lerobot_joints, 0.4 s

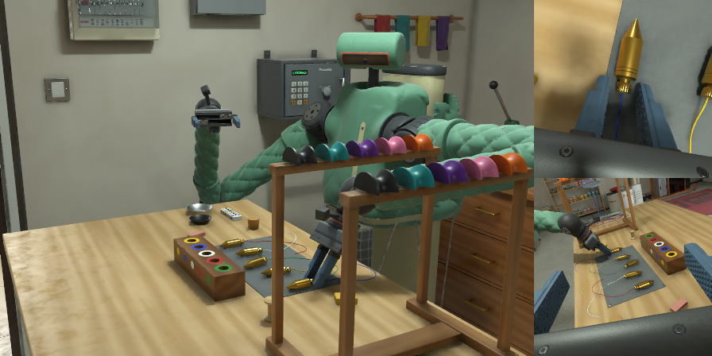R joints 39 33 -15 135 -97 59 -2, 602 -69 280, 32 95 -7, 95 -32 0, 110. L joints -19 98 11 124 -111 52 43, 669 515 18, 55 -3 -84, -5 -100 0, 26. Torso joints 477. Camera 1384 1467 537, -51 -82 -24, -85 53 0
{"right_j1.pos": 39.3, "right_j2.pos": 32.7, "right_j3.pos": -14.8, "right_j4.pos": 135.4, "right_j5.pos": -96.8, "right_j6.pos": 58.8, "right_j7.pos": -2.3, "right_grip.pos": 100, "left_j1.pos": -18.9, "left_j2.pos": 98.2, "left_j3.pos": 10.5, "left_j4.pos": 124.1, "left_j5.pos": -110.8, "left_j6.pos": 52.0, "left_j7.pos": 42.9, "left_grip.pos": 23, "t1.pos": 476.8}

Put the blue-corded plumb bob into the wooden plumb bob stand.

{"right_j1.pos": 39.3, "right_j2.pos": 32.7, "right_j3.pos": -14.8, "right_j4.pos": 135.4, "right_j5.pos": -96.8, "right_j6.pos": 58.8, "right_j7.pos": -2.3, "right_grip.pos": 100, "left_j1.pos": -18.5, "left_j2.pos": 97.7, "left_j3.pos": 10.3, "left_j4.pos": 124.4, "left_j5.pos": -111.5, "left_j6.pos": 52.2, "left_j7.pos": 42.9, "left_grip.pos": 17, "t1.pos": 476.9}
